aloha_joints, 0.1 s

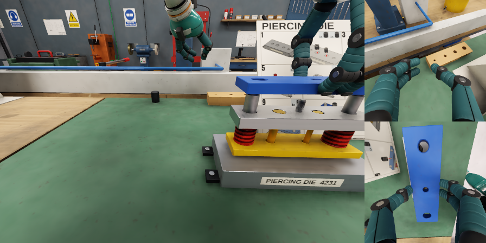R joints 123 22 -94 74 -63 78 28, 453 91 1016, -1 0 -100, -72 -69 1, 50, tips 0 -33 145, 12 34 146, -12 34 146. L joints 88 92 -80 112 -129 56 -15, 583 418 1029, 71 22 -67, 29 -96 0, 21, tips 0 20 146, 12 -18 146, -12 -18 147. Torso joints 470. Base. Head 46 26. Camera 172 66 1052, 63 65 -44, 72 -70 0
[1.532, 1.600, -1.402, 1.947, -2.244, 0.984, -0.264, 0.16, 0.000, 0.020, 0.146, 0.012, -0.018, 0.146, -0.012, -0.018, 0.147, 2.143, 0.387, -1.639, 1.295, -1.096, 1.362, 0.497, 0.39, 0.000, -0.033, 0.145, 0.012, 0.034, 0.146, -0.012, 0.034, 0.146, 0.470, 0.000, 0.000, 0.000, 0.800, 0.451]

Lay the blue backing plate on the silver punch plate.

[1.531, 1.600, -1.402, 1.950, -2.246, 0.985, -0.262, 0.17, 0.000, 0.020, 0.146, 0.012, -0.019, 0.146, -0.012, -0.019, 0.147, 2.131, 0.354, -1.640, 1.237, -1.102, 1.365, 0.471, 0.28, 0.000, -0.003, 0.135, 0.012, 0.009, 0.139, -0.012, 0.009, 0.139, 0.471, 0.000, 0.000, 0.000, 0.798, 0.451]
